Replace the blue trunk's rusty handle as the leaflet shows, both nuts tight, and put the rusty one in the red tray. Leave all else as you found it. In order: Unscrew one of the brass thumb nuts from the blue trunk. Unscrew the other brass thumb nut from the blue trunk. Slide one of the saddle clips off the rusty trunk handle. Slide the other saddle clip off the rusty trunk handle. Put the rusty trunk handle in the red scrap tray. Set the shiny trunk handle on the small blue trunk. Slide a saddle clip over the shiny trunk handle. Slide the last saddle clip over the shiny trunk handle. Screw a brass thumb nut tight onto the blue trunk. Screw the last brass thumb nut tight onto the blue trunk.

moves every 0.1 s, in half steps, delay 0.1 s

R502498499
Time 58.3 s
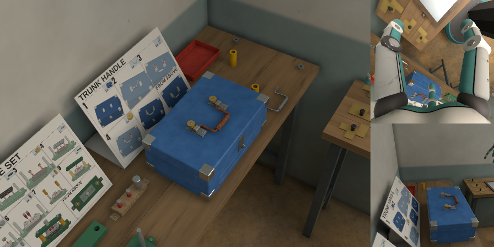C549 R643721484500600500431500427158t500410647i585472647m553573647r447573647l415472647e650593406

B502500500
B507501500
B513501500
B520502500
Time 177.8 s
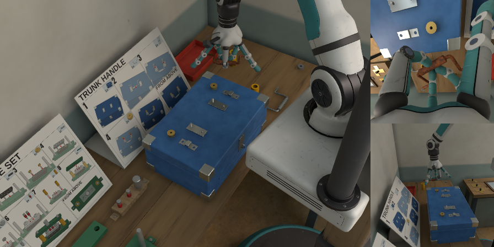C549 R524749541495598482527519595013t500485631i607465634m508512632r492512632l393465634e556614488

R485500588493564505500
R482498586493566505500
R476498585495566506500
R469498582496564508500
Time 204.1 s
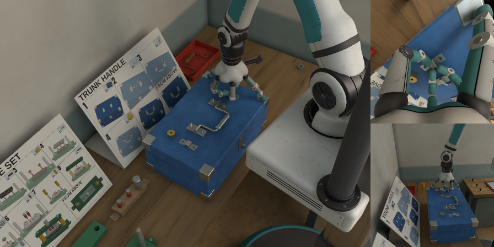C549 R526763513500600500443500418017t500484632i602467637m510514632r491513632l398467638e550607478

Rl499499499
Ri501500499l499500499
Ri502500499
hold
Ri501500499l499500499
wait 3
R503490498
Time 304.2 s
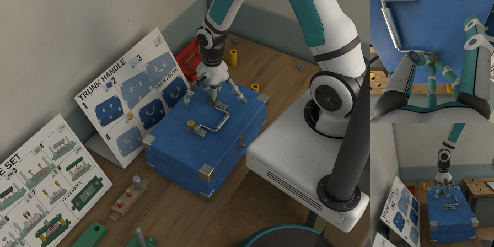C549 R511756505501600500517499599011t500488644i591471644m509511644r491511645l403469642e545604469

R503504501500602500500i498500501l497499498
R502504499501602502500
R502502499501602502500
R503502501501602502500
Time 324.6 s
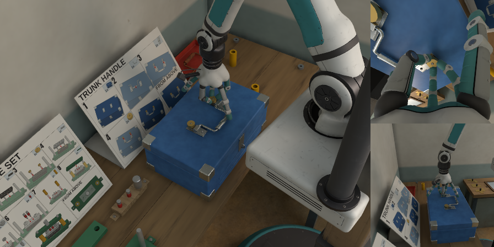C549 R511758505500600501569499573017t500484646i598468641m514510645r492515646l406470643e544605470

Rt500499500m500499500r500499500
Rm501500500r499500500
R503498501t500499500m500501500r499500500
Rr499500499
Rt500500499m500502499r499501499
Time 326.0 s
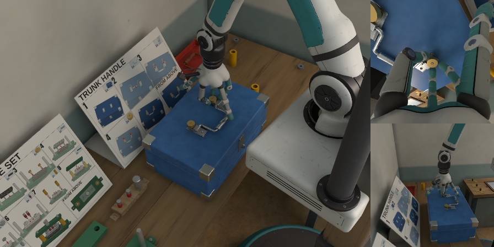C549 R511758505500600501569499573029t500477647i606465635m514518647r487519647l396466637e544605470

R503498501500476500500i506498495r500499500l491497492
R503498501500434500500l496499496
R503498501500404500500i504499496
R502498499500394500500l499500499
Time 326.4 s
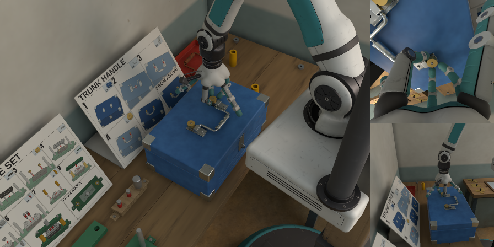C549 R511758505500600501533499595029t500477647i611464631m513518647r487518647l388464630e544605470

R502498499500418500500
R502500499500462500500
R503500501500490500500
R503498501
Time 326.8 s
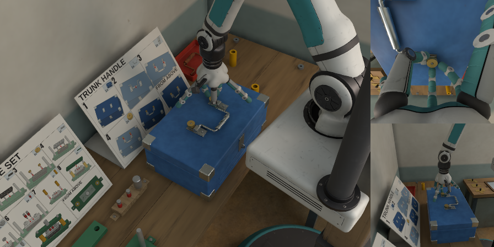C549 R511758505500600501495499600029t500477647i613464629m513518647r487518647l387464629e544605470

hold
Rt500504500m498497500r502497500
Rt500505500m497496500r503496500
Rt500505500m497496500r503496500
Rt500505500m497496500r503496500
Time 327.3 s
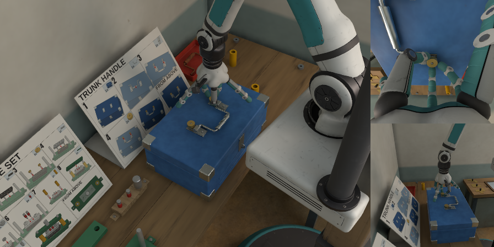C549 R511758505500600501495499600023t500481647i613464629m512516647r489516647l387464629e544605470

Rt500500499m499499500
Rt500510494i498501502m494492495r505493495l503500502
Rt500519488i495502505m489485489r510486489l506502505
Rt500526483i494502505m485480484r514481484
R502498499498516501500i494502505m486481485r513482486l506502505
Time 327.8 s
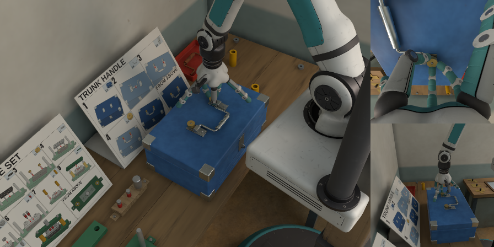C549 R511758505500600501496499600018t500483646i611465631m511514647r490513646l391464632e544605470

R503496501498546501500i494502505l506502505
R503496501500566500500i494502505m485482485l506502505
R502496499500570500500i494502504m483483485r510481487l506502504
R500496500500570500500i494502504m481483484r507480487l506502504
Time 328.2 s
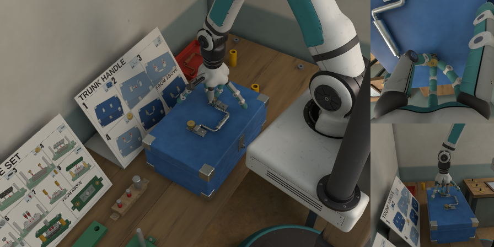C549 R512758505500600500530500595018t500483646i604467637m514513647r495515645l397467637e544605470

R499496503500572500500i493502504r505479487l507502504
R504496499500556500500i493502504m482486486r505477486l507502504
R506496498500528500500i493502504m483488488r504476486l507502504
Rt501523484i493502503m483489488r503475486l506502503
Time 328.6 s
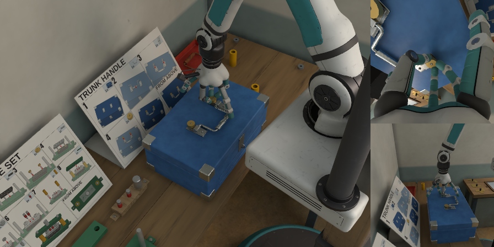C549 R511758505500600500568500573016t500484646i596469642m512509645r496517645l405469642e544605470

Rt501524484i495501503m482489488r502474486l505502503
hold
R503498501t501524484i498500501m482490488r501473486
Rt501524484r500473486
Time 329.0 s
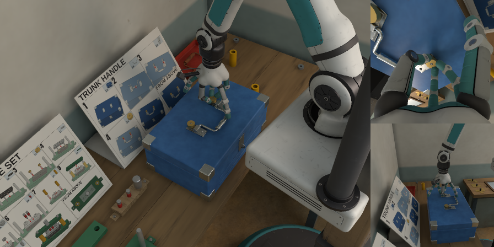C549 R511758505500600500569500573016t500484646i590471645m512510645r496517645l410471645e544605470

Rt501524484
Rt502524484m483490489r500472485
R503498501500500500500t502524484
Rt502524484m484491489
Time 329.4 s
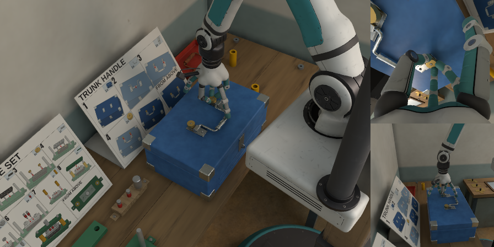C549 R510758506500600500568500573016t500484646i589471645m510510645r494516646l410471645e544606470

Rt502524484m484491490r501471484
Rt502524484m485491490r501471484
Rt501517490m491492494r505480489
Rt500505497m497498498r501494497
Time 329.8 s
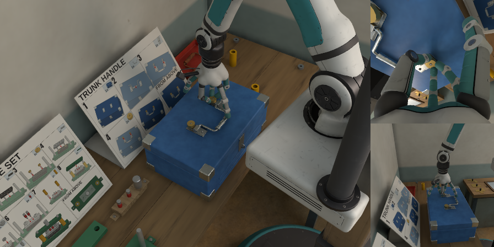C549 R510758506500600500568500573016t500483646i589471645m509510645r493516646l410471645e544606470

Rt500499500m501500500r500501500l499500500
Rm500501500l499500500
Rr499500500l500500499
Rt500500499m500501500r498500500l501500500
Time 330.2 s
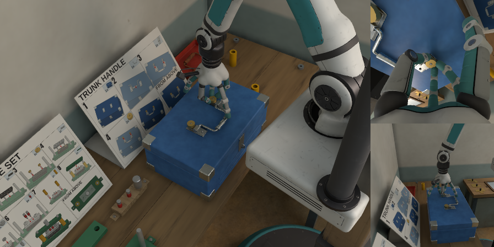C549 R511758506500600500568500573020t500481646i589471645m511511646r494518646l410471645e544606470

Rt500497499m501503499r497502500
Rm501503499r496502500
hold
Rt500500501r499501500
Rt500501500
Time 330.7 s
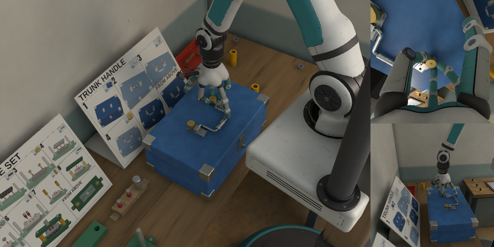C549 R511758506500600500569500573026t500479646i589471645m512514645r490520646l410471645e544606470

Rt500501500
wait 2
R505484497t500497501i504499498m502503501r498501500l496499498
R507468495t500493500i513496493m504507501r495503500l488496493
R507456495t500490501i516495491m506510502r492506501l485495490
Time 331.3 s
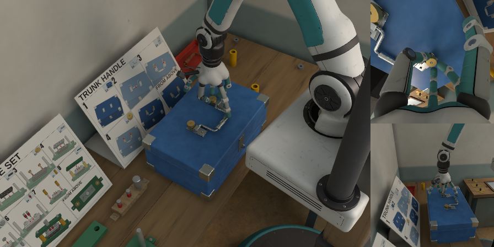C549 R511755505500600500569500573030t500477646i593470643m514516645r489521646l406470643e546603468

R507444495t500488500i515495490m507512501r491508500l485495490
R515426487t500488501i510497492m507512501r491509501l489496492
R525410476t500488500i508498493m507511500r491510500l492497494
R537410462t500491500i509497492m506508500l495498496
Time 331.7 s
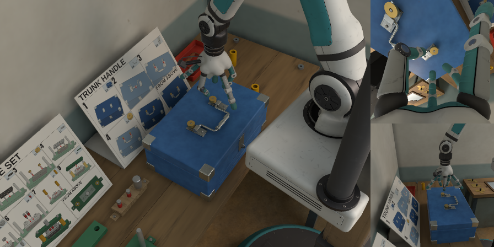C549 R514739502500600500569500573058t500462647i605466636m522530646r479530647l390464632e556595458

R546420454
R545436456i504499496
R538452464
R528466473l498499498
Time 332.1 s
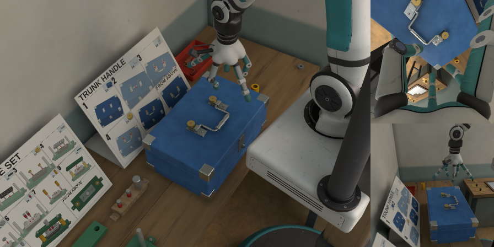C549 R523725493500600500569500573069t500457646i612464630m525534646r475535647l389464631e570588442

R519476482i501500499
R510488490
R505496497l499500499
hold
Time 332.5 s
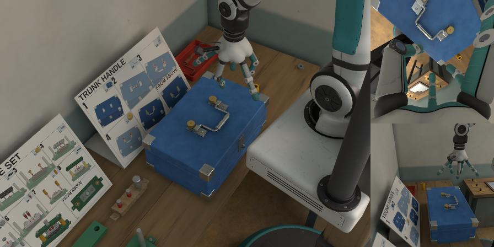C549 R525722490500600500569500573070t500457646i613464629m525534646r475535647l387463629e574587438

hold
hold
hold
hold
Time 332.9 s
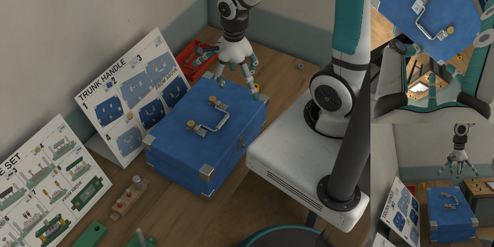C549 R525722490500600500569500573070t500457646i613464629m525534646r475535647l387463629e574587438

hold
hold
hold
hold
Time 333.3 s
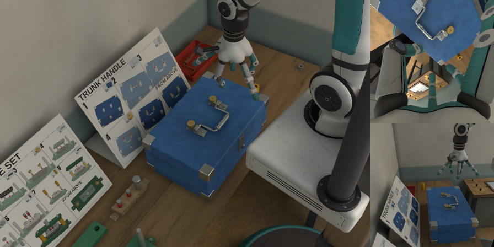C549 R525722490500600500569500573070t500457646i613464629m525534646r475535647l387463629e574587438

hold
hold
hold
hold
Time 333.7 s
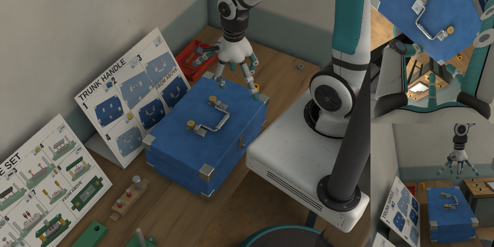C549 R525722490500600500569500573070t500457646i613464629m525534646r475535647l387463629e574587438

done
